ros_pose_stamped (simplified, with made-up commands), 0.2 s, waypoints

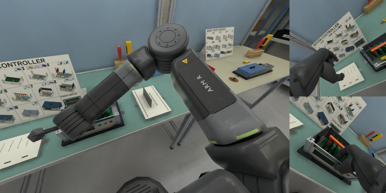R 417 93 76, 7 -1 -100, 100 6 7, 7, tips 15 36 125, 23 59 125, 6 58 126, -10 43 57, -22 41 51. L 439 342 272, 0 0 -100, -100 -2 0, 30, tips 15 -15 124, 15 -78 126, 6 -44 74, -10 -40 66, -22 -38 59. Base. Camera 99 -29 503, 65 -29 -70, -38 -92 2
right_pose: {position: {x: 0.4165, y: 0.0930, z: 0.0760}, orientation: {x: 0.685, y: 0.727, z: 0.018, w: 0.028}}
right_gripper: {position: 0.0071}
right_thumb: {thumb_x: 0.0147, thumb_y: 0.0365, thumb_z: 0.1248}
right_index: {index_x: 0.0231, index_y: 0.0590, index_z: 0.1251}
right_middle: {middle_x: 0.0058, middle_y: 0.0583, middle_z: 0.1255}
right_ring: {ring_x: -0.0099, ring_y: 0.0425, ring_z: 0.0568}
right_little: {little_x: -0.0219, little_y: 0.0414, little_z: 0.0514}
left_pose: {position: {x: 0.4394, y: 0.3420, z: 0.2722}, orientation: {x: 0.714, y: -0.700, z: -0.002, w: 0.002}}
left_gripper: {position: 0.0305}
left_thumb: {thumb_x: 0.0147, thumb_y: -0.0155, thumb_z: 0.1242}
left_index: {index_x: 0.0146, index_y: -0.0782, index_z: 0.1257}
left_middle: {middle_x: 0.0058, middle_y: -0.0436, middle_z: 0.0738}
left_ring: {ring_x: -0.0098, ring_y: -0.0403, ring_z: 0.0660}
left_little: {little_x: -0.0215, little_y: -0.0385, little_z: 0.0591}
base: {forward: 0.0000, left: 0.0000, turn_left: 0.000}

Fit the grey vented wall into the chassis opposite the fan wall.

right_pose: {position: {x: 0.4164, y: 0.0930, z: 0.0763}, orientation: {x: 0.685, y: 0.727, z: 0.019, w: 0.028}}
right_gripper: {position: 0.0152}
right_thumb: {thumb_x: 0.0147, thumb_y: 0.0318, thumb_z: 0.1248}
right_index: {index_x: 0.0231, index_y: 0.0610, index_z: 0.1261}
right_middle: {middle_x: 0.0058, middle_y: 0.0617, middle_z: 0.1256}
right_ring: {ring_x: -0.0099, ring_y: 0.0405, ring_z: 0.0637}
right_little: {little_x: -0.0209, little_y: 0.0394, little_z: 0.0574}
left_pose: {position: {x: 0.4392, y: 0.3418, z: 0.2724}, orientation: {x: 0.714, y: -0.700, z: -0.002, w: 0.001}}
left_gripper: {position: 0.0304}
left_thumb: {thumb_x: 0.0147, thumb_y: -0.0149, thumb_z: 0.1242}
left_index: {index_x: 0.0145, index_y: -0.0780, index_z: 0.1257}
left_middle: {middle_x: 0.0058, middle_y: -0.0441, middle_z: 0.0732}
left_ring: {ring_x: -0.0098, ring_y: -0.0404, ring_z: 0.0659}
left_little: {little_x: -0.0209, little_y: -0.0388, little_z: 0.0589}
base: {forward: 0.0000, left: 0.0001, turn_left: 0.000}
